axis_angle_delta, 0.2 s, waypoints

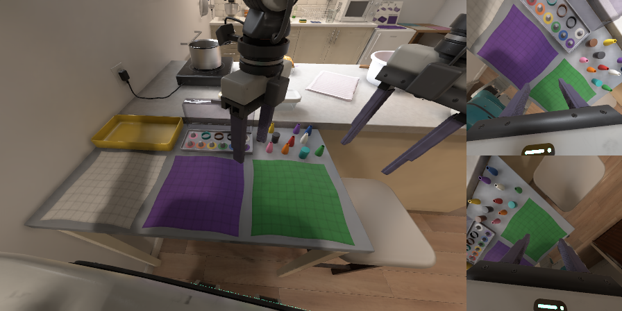R 404 -214 199, -4 8 -100, -78 -63 -2, 76. L 407 18 172, 0 0 -100, 85 -52 0, 76. Base. Head 10 48. Camera 148 14 424, 66 12 -74, 17 -98 0

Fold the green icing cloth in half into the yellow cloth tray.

right position: 0.0 -0.3 -2.1; rotation: 0.06 0.08 -1.00 7.1; gripper: 7.0
left position: -0.2 -0.9 -1.4; rotation: 0.01 0.00 1.00 7.4; gripper: 7.0
base: 0.0 0.0 0.0
